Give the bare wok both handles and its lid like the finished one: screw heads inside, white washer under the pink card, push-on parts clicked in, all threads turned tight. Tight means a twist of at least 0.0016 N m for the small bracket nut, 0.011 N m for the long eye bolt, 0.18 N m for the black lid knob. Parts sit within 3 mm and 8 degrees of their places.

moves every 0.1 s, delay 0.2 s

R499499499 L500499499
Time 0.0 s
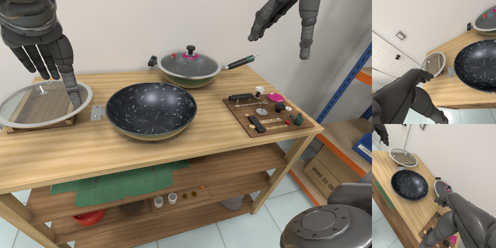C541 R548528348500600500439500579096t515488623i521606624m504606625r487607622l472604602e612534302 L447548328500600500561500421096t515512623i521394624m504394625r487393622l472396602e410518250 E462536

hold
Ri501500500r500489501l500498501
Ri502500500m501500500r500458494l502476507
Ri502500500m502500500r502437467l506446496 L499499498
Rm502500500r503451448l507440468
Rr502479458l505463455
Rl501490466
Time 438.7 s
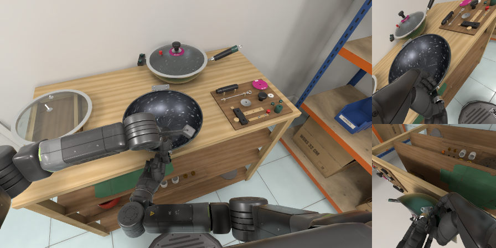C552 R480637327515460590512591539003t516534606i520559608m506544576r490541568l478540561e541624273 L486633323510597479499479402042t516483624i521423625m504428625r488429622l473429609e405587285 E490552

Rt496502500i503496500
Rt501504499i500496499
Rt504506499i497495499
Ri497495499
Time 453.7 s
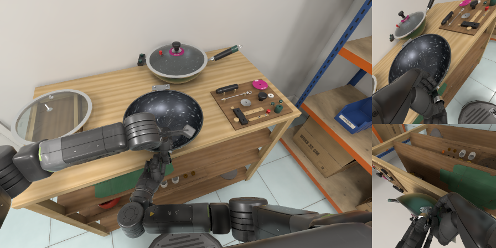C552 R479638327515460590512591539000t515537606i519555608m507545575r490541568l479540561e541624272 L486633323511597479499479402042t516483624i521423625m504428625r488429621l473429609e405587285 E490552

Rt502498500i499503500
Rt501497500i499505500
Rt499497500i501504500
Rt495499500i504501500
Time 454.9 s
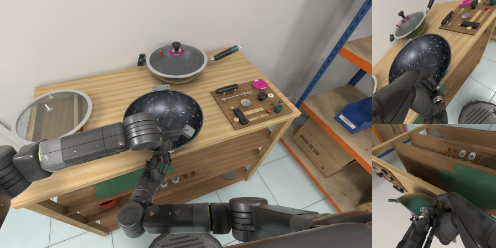C552 R480638327515460590512591539000t511538605i525553607m507545575r490541568l479540561e541624272 L486633323511597479499479402042t516483624i521423625m504428625r488429622l473429609e405587285 E490552

Rt504502499i498497498
hold
Rt505501499i497497498
Rt506501499i497497498
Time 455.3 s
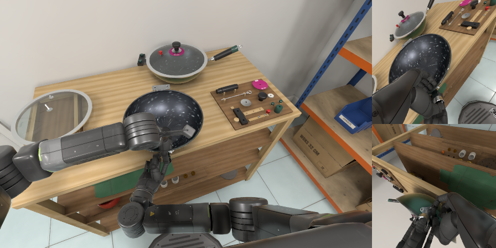C552 R480638327515460590512591539000t512538606i523554608m507545576r490541568l479540561e541624272 L486633323511597479499479402042t516483624i521423625m504428625r488429622l473429609e405587285 E490552

Ri497497498
Rt506502499
hold
Rt501501499i500498499
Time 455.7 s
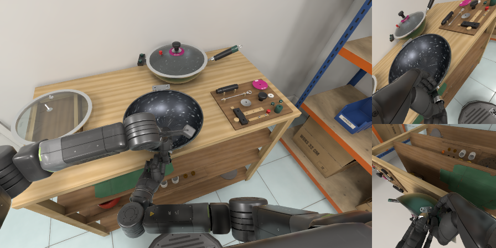C552 R480638327515460590512591539000t516537606i519555608m507545576r490541568l479540561e541624272 L486633323511597479499479402042t516483624i521423625m504428625r488429622l473429609e405587285 E490552

Rt501499499i500502499
Rt501497499i500504499
hold
Rt500498500
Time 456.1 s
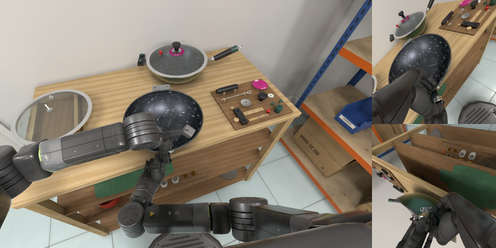C552 R480637327515460590512591539000t518536605i519556607m507545576r490541568l479540561e541624272 L486633323511597479499479402042t516483624i521423625m504428625r488429622l473429609e405587285 E490552

hold
Rt499499500
Rt500500501
Rt499500501i499502501m500499499r500500499
Rt499499501m499499498r500499498l500499499
Rm500499498
Ri500501500m500500499
Rl500500499
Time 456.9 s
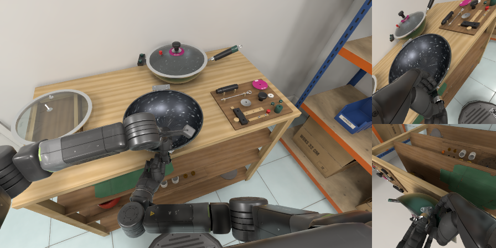C552 R480637327515460590512591539004t518533606i518560608m506544575r490541567l479539561e541624273 L486633323510597479499479402042t516483624i521423625m504428625r488429622l473429609e405587285 E490552

hold
hold
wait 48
R500502494t500499500i500501500
R499505487
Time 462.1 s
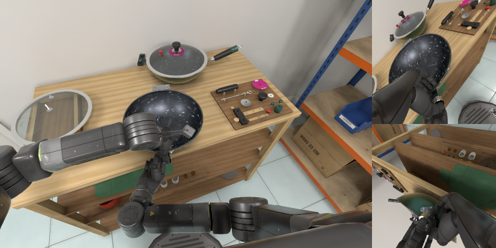C552 R480637327515460590512591539005t518532606i518561608m507544574r490540566l479539559e541624273 L486633323510597479499479402042t516483624i521423625m504428625r488429622l473429609e405587285 E490552

R502510476
R509513471
R528512478e527510479
R548507489e547509484
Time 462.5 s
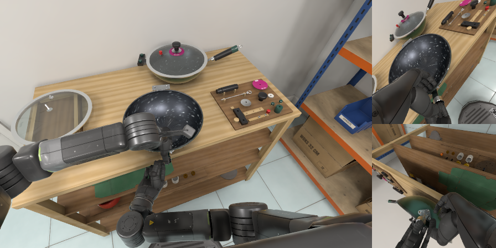C552 R480641320514460591512592539006t518532606i518562608m507544574r490540566l479539559e541625269 L486633323511597479499479402042t516483624i521423625m504428625r488429622l473429609e405587285 E490552

R559498497e558503495
R559489500e558498494
R555481502e556497480
R553474504e553494480
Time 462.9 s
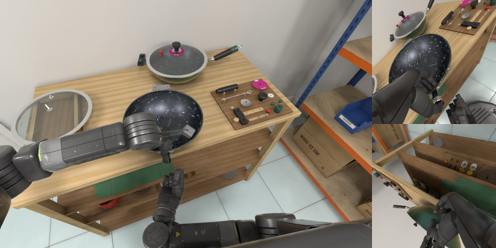C552 R499642316514460591511592539007t518532606i518562608m507544574r490540566l479539559e558628264 L486633323510597479499479402042t515483624i521423625m504428625r488429622l473429609e405587286 E490552

R552470506
R549470508500501502500
R545475514499504508500
R539481519497508514500
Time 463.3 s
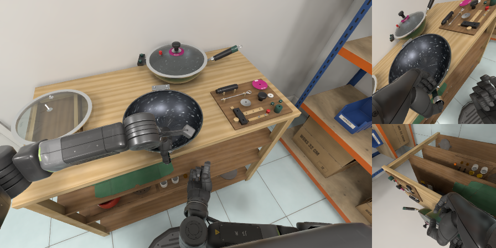C552 R521631317514460591511592538007t518532606i518562608m507544574r490540566l479539559e581625258 L486633323510597479500479402042t515483624i521423625m504428625r488429622l473429609e404587286 E490552

R529488523496511518500
R521493525495511519500
R518495526494511520500
R518495525494511520500
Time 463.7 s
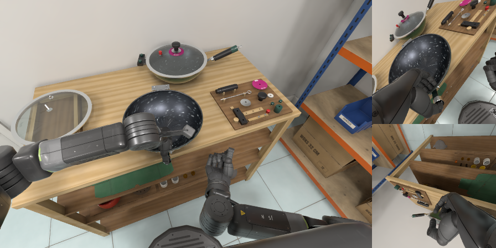C552 R537625325532470590496594533007t518532606i518562608m507544574r490540566l479539559e593619260 L485633323510597479500479402042t515483624i521423625m504428625r488429622l473429609e404587285 E490552

R518495526494511521500
R518495526494511521500
R518494525494511520500
R519494525494511520500
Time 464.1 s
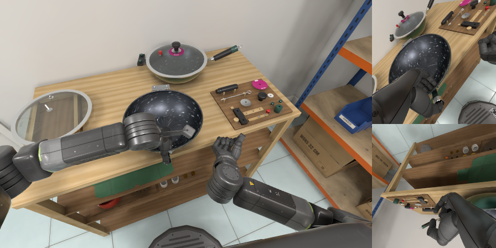C552 R545624336552490585472592528007t518532606i518562608m507544574r490540566l479539559e594618263 L486633323510597479500479402042t515483624i521423625m504428625r488429622l473429609e404587285 E490552

R518496525495511520500
R517497524495511520500
R516499521494511520500
R515501519494511521500
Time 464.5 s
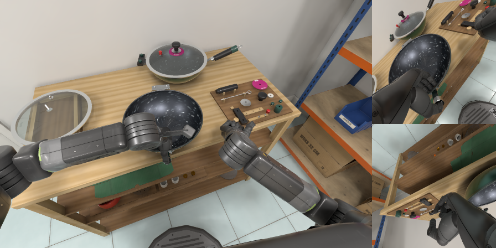C552 R555623348566517573449581527007t518532606i518562608m507544574r490540566l479539559e593617267 L486633323510597479500479402042t515483624i521423625m504428625r488429622l473429609e404587285 E490552

R513502518495511521500e502496509
R513503518495511520500e504494510
R514503518494511520500e500496508
R514503517494510520500e496500506
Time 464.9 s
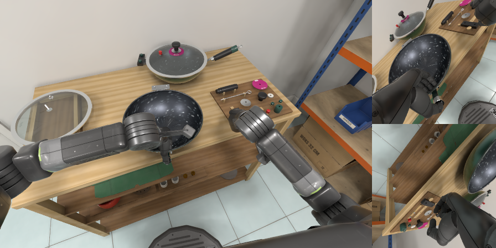C552 R560625354568540562433567530007t518532606i518562608m507544574r490540566l479539559e593616269 L486633323510597479500479402042t515483624i521423625m504428625r488429622l473429609e404587285 E490552

R514503517494510520500
R515503518495511520500
R514502518495511520500
R514503517495511520500
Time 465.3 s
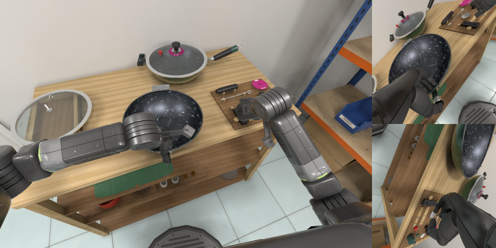C552 R567628362559567545420546538007t518532606i518562608m507544574r490540566l479539559e591615274 L486633323510597479500479402042t515483624i521424625m504428625r488429622l473429609e404587285 E490552

R515503518494511521500
R516504518494511521500
R516503517495511520500
R515504517495511520500
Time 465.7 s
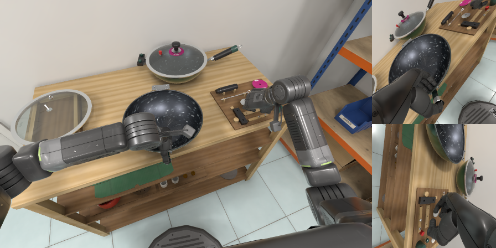C552 R573631369542586530416524548007t518532606i518562608m507544574r490540566l479539559e589614278 L486633323510597479500479402042t515483624i521424625m504428625r488429622l473429609e404587285 E490552

R515504516495511519500
R514506516495510518500
R511515512496507514500
R507525507498505509500e492502503
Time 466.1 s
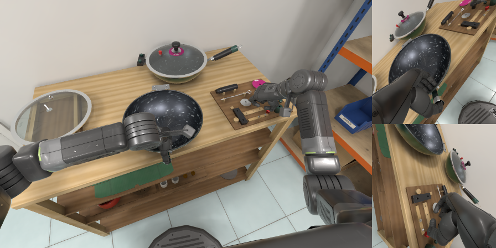C552 R578633375523596519420507559007t518532606i518562608m507544574r490540566l479539559e587613283 L485633323510597479500479402042t515483624i521424625m504428625r488429622l473429609e404587285 E490552

R503525503499503504500
R500518500500501501500
R500508499
hold
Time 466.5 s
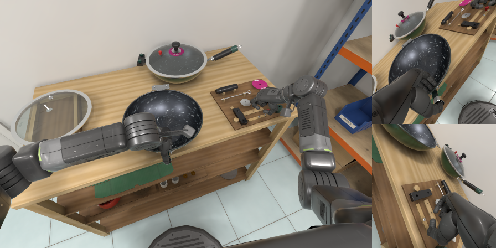C552 R580643378512598514423500564007t518532606i518562608m507544574r490540566l479539559e585613284 L485633323510597479500479402042t516483624i521424625m504428625r488429622l473429609e404587285 E490552

hold
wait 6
R498497498
hold
hold
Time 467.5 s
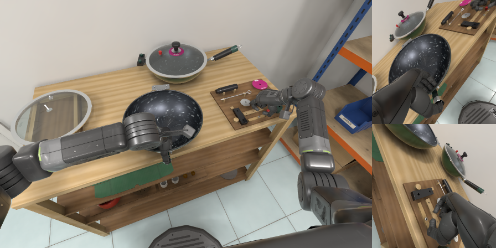C552 R580644378512598515423500564007t518532606i518562608m507544574r490540566l479539559e585613284 L485633323510597479500479402042t515483624i521424625m504428625r488429622l473429609e404587285 E490552

hold
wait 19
R499502499
R500506499
R500511499
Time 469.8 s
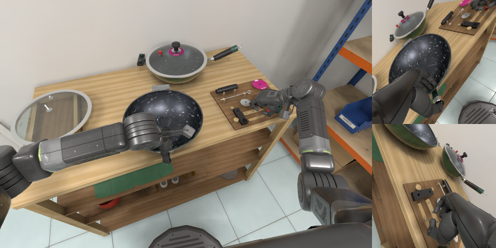C552 R580644378512598515423500564007t518532606i518562608m507544574r490540566l479539559e585613284 L486633323510597479500479402042t515483624i521424625m504428625r488429622l473429609e404587285 E490552

R500513499
R500512499
R500510498
R499506498
